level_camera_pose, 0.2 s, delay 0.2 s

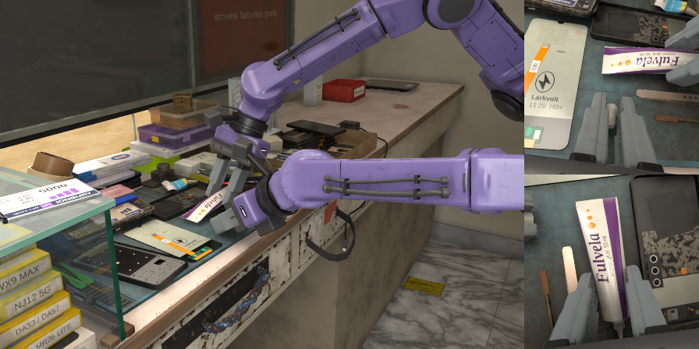R -77 348 836, -37 91 -18, -79 -20 58, 30. L -65 356 735, -63 57 52, 64 0 77, 13. Camera 378, 0 35 94, 100 0 0
R481587459463591482421480558030 L484589434437557552564500577013

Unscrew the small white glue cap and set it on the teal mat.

R481588459463591481421480558044 L484589434437557552564500577028
